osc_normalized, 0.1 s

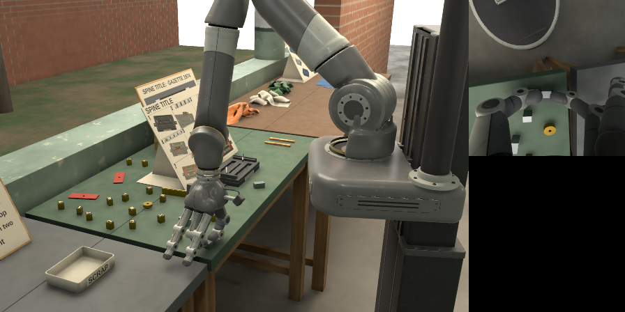R 410 -37 812, 1 13 -99, 46 88 12, 12, tips 0 -20 157, 30 119 162, 0 16 159, -30 118 163. Base. Camera 214 1041 1462, 11 -93 -35, -99 -12 0

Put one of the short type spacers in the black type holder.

[0.000, 0.000, 0.049, 0.000, 0.000, 0.000, 1.00, 0.000, 0.000, 0.000, 0.000, -0.014, 0.012, 0.000, 0.000, 0.000, 0.000, -0.011, 0.009, 0.000, 0.000, 0.000]
